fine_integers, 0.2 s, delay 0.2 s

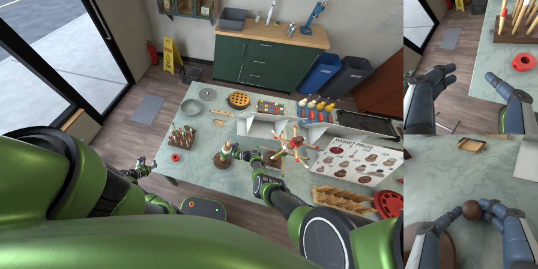R 587 -118 27, 66 39 -64, 50 -87 0, 28, tips 0 -23 145, 12 22 146, -12 23 146. L 326 428 131, 71 23 -66, 7 -96 -26, 52, tips 0 35 145, 12 -34 147, -12 -34 146. Base. Camera 98 13 1009, 49 10 -86, 20 -98 0
58741,-11808,2740,-25720,-6903,-11983,2835,0,-2296,14470,1151,2221,14624,-1152,2277,14645,32603,42756,13052,-26394,630,-11269,5211,0,3523,14519,1152,-3431,14689,-1151,-3366,14605,0,0,0

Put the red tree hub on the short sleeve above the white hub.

58861,-12994,7154,-25695,-6965,-11951,1328,0,-285,13684,1151,618,14137,-1151,572,14048,32594,42752,13060,-26391,629,-11276,5198,0,3441,14545,1151,-3423,14696,-1152,-3394,14608,3,4,0
